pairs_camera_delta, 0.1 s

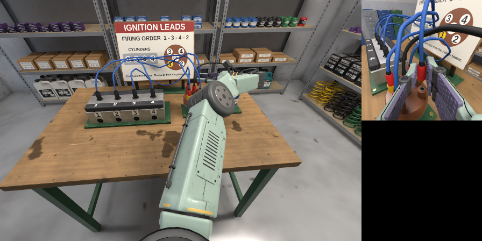R 103 -206 763, -86 -15 49, 48 -58 66, 15. Base. Head -6 42. Camera 538, 0 -75 -66

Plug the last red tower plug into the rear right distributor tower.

position x=+0 y=+2 z=+3 grip=-15 | base forward=+0 left=+0 turn_left=+0.0
